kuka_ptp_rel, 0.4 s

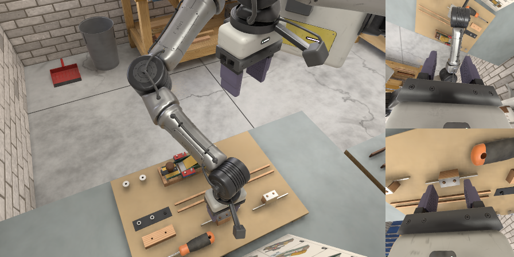R joints 65 11 -96 81 67 -77 20, 486 22 79, 0 0 -100, 82 -57 0, 56. L joints 118 17 -95 101 117 -89 -29, 439 -1 502, 0 0 -100, 93 -36 0, 52. Torso joints 463. Base. Camera 807 115 808, -56 -33 -76, -52 86 0

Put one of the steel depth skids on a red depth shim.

R: PTP_REL {A1 -0.54, A2 -0.38, A3 -0.41, A4 -1.07, A5 -0.71, A6 0.46, A7 -0.26}
